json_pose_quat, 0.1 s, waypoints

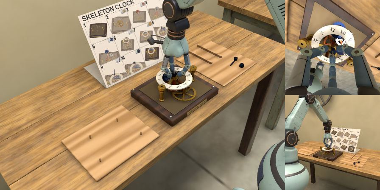R 445 -155 113, 1 1 -100, -30 -95 -1, 25, tips 0 -21 146, 17 10 146, -18 10 146. Base. Camera 60 620 758, 42 -62 -66, -84 -54 -3
{"arm": {"position": [0.445, -0.155, 0.113], "rotation": [0.004, -0.989, 0.150, -0.003], "gripper": 0.025, "thumb": [0.000, -0.021, 0.146], "index": [0.017, 0.010, 0.146], "middle": [-0.018, 0.010, 0.146]}, "base": [0.000, 0.000, 0.000]}

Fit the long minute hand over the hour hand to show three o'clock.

{"arm": {"position": [0.436, -0.160, 0.149], "gripper": 0.030, "thumb": [0.000, -0.024, 0.146], "index": [0.021, 0.011, 0.146], "middle": [-0.020, 0.012, 0.146]}}
